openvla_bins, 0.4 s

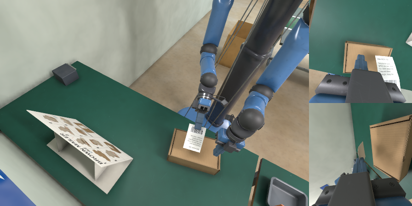R 194 107 738, -27 95 -15, 10 18 98, 0. L 265 209 705, -27 69 67, -93 -38 2, 0. Base. Camera 841, 5 -63 -78

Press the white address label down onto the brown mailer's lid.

131 154 162 128 128 128 0 128 128 128 128 128 128 0 128 128 128
